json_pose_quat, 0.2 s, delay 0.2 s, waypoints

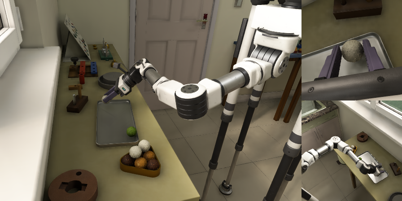R 620 -498 865, 60 -45 -66, -60 -80 -1, 39. Camera 1079 306 1352, -59 -65 -48, -76 65 6
{"arm": {"position": [0.620, -0.498, 0.865], "rotation": [0.127, 0.864, -0.289, 0.392], "gripper": 0.039}}

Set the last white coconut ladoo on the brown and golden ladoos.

{"arm": {"position": [0.638, -0.412, 0.906], "rotation": [0.140, 0.855, -0.318, 0.385], "gripper": 0.037}}
